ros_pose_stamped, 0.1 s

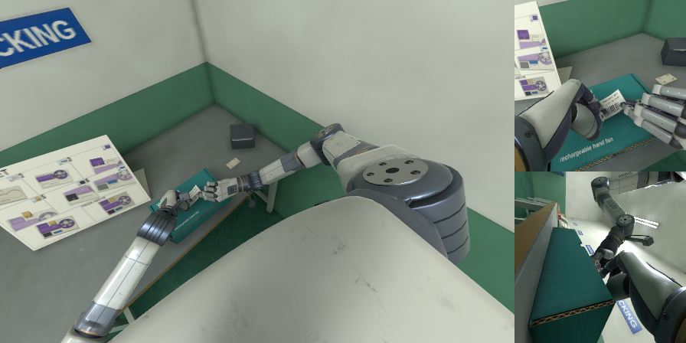R 490 -62 895, 73 66 -20, -48 69 54, 0, tips 16 38 124, 16 57 125, 7 44 67, -10 42 59, -22 40 54. L 495 -4 885, 10 -46 -88, -99 -11 -5, 0, tips 21 -44 80, 17 -46 124, 6 -44 74, -10 -40 66, -22 -39 60. Base. Camera 107 -42 1518, 45 -33 -83, -60 -80 0
right_pose: {position: {x: 0.4901, y: -0.0619, z: 0.8949}, orientation: {x: -0.057, y: 0.773, z: 0.389, w: 0.498}}
right_gripper: {position: 0.0000}
right_thumb: {thumb_x: 0.0160, thumb_y: 0.0376, thumb_z: 0.1237}
right_index: {index_x: 0.0164, index_y: 0.0565, index_z: 0.1249}
right_middle: {middle_x: 0.0066, middle_y: 0.0438, middle_z: 0.0674}
right_ring: {ring_x: -0.0098, ring_y: 0.0417, ring_z: 0.0591}
right_little: {little_x: -0.0216, little_y: 0.0405, little_z: 0.0540}
left_pose: {position: {x: 0.4952, y: -0.0036, z: 0.8847}, orientation: {x: 0.720, y: -0.650, z: 0.196, w: 0.142}}
left_gripper: {position: 0.0000}
left_thumb: {thumb_x: 0.0211, thumb_y: -0.0442, thumb_z: 0.0801}
left_index: {index_x: 0.0174, index_y: -0.0464, index_z: 0.1241}
left_middle: {middle_x: 0.0060, middle_y: -0.0437, middle_z: 0.0742}
left_ring: {ring_x: -0.0103, ring_y: -0.0399, ring_z: 0.0661}
left_little: {little_x: -0.0225, little_y: -0.0389, little_z: 0.0596}
base: {forward: 0.0000, left: 0.0000, turn_left: 0.000}

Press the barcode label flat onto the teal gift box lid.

right_pose: {position: {x: 0.4902, y: -0.0618, z: 0.8949}, orientation: {x: -0.057, y: 0.773, z: 0.389, w: 0.498}}
right_thumb: {thumb_x: 0.0153, thumb_y: 0.0375, thumb_z: 0.1237}
right_index: {index_x: 0.0164, index_y: 0.0567, index_z: 0.1249}
right_middle: {middle_x: 0.0066, middle_y: 0.0438, middle_z: 0.0670}
right_ring: {ring_x: -0.0100, ring_y: 0.0416, ring_z: 0.0581}
right_little: {little_x: -0.0213, little_y: 0.0405, little_z: 0.0542}
left_pose: {position: {x: 0.4954, y: -0.0047, z: 0.8787}, orientation: {x: 0.721, y: -0.650, z: 0.197, w: 0.142}}
left_thumb: {thumb_x: 0.0211, thumb_y: -0.0443, thumb_z: 0.0799}
left_index: {index_x: 0.0176, index_y: -0.0468, index_z: 0.1243}
left_ring: {ring_x: -0.0102, ring_y: -0.0397, ring_z: 0.0666}
left_little: {little_x: -0.0224, little_y: -0.0388, little_z: 0.0604}
base: {forward: 0.0000, left: 0.0001, turn_left: 0.000}
